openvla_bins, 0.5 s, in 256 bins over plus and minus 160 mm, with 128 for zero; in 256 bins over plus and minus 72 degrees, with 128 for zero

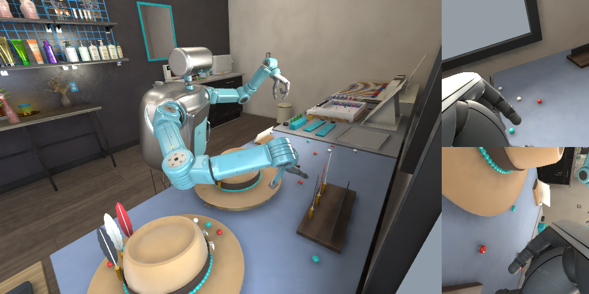R 284 91 700, 78 51 35, -18 -35 92, 14, tips 15 26 124, 15 67 126, 7 43 75. L 338 -288 1139, -18 98 8, -83 -20 52, 18, tips 15 -23 124, 15 -70 125, 6 -43 74. Base. Camera 1320, -6 -90 -44

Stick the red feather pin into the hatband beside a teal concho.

131 136 124 129 130 129 37 128 128 128 128 128 128 128 128 128 128 128 128 128 128 128 49 128 128 128 128 128 128 128 128 128 128 128 128
